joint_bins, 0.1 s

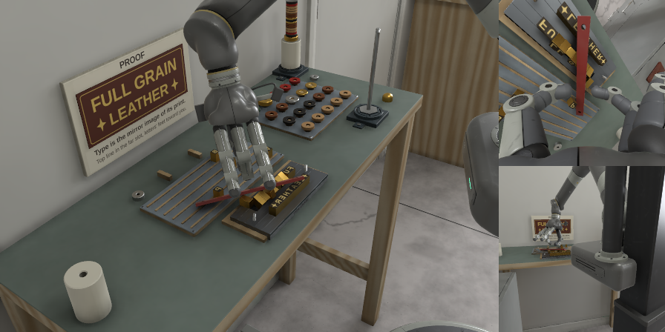R joints 17 37 23 97 -18 74 -132, 559 78 66, -27 27 -92, -35 87 35, 31, tips 0 -28 158, 30 123 159, 0 26 160, -30 125 157. Torso joints 803. Base. Camera 333 833 631, 23 -79 -57, -97 -26 -3

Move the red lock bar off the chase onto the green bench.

127 130 128 129 128 126 129 52 128 128 128 128 128 128 128 128 128 128 128 128 128 128 128 128
